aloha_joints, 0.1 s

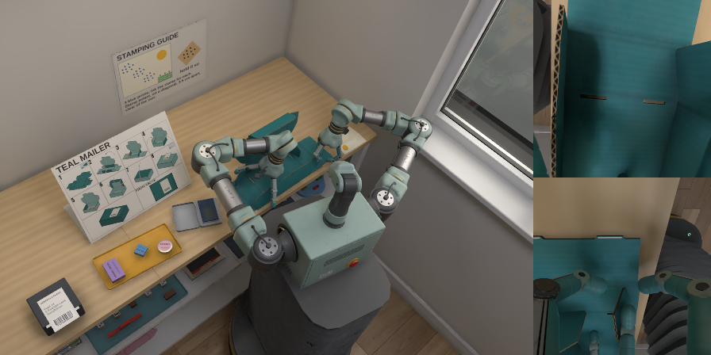R joints 99 61 -91 118 -104 101 42, 404 -251 872, -6 24 -97, -96 27 12, 36, tips 0 -28 133, 25 14 133, -14 17 129. L joints 100 11 -92 113 -124 123 112, 385 24 867, 6 21 -98, 61 77 20, 142, tips 0 108 128, 94 -55 130, -96 -54 129. Torso joints 226. Base. Camera -522 665 2360, 49 -36 -79, -46 -88 11
[1.737, 0.187, -1.600, 1.977, -2.173, 2.138, 1.957, 1.00, 0.000, 0.108, 0.128, 0.094, -0.055, 0.130, -0.096, -0.054, 0.129, 1.721, 1.067, -1.591, 2.060, -1.817, 1.759, 0.736, 0.25, 0.000, -0.028, 0.133, 0.025, 0.014, 0.133, -0.014, 0.017, 0.129, 0.226, 0.000, 0.000, 0.000]

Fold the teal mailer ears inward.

[1.742, 0.139, -1.663, 1.921, -2.151, 2.168, 1.902, 1.00, 0.000, 0.111, 0.125, 0.095, -0.055, 0.129, -0.083, -0.053, 0.136, 1.706, 0.988, -1.576, 2.058, -1.829, 1.741, 0.828, 0.29, 0.000, -0.028, 0.132, 0.025, 0.014, 0.133, -0.028, 0.014, 0.133, 0.225, 0.000, 0.000, 0.000]
